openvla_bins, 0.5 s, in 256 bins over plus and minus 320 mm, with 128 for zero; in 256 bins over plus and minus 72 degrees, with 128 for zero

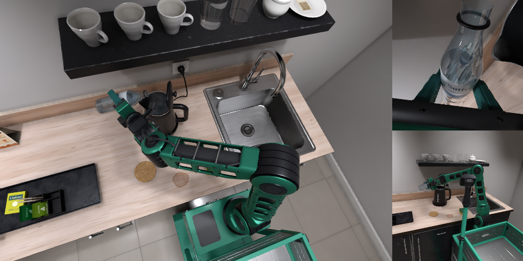R -322 -128 819, -60 -53 60, 31 54 79, 60. Camera 970, 10 -37 -92

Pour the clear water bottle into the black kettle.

127 127 126 127 121 131 108
